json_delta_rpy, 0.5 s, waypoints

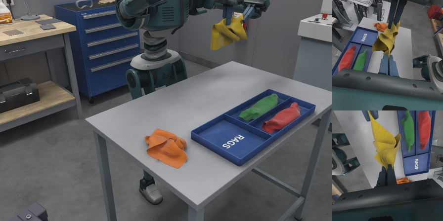R 446 -32 370, -1 1 -100, 100 -1 -1, 3. L 443 90 360, 1 -79 -61, -100 0 -1, 2. Base. Camera 1201 -1049 665, -65 58 -49, 67 74 -2

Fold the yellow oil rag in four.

{"right": {"position": {"x": 0.0, "y": -0.1, "z": 0.0}, "grip": 0.27}, "left": {"position": {"x": 0.0, "y": 0.2, "z": 0.0}, "grip": 0.00}, "base": {"forward": -0.1, "left": -0.2, "turn_left": 0.0}}
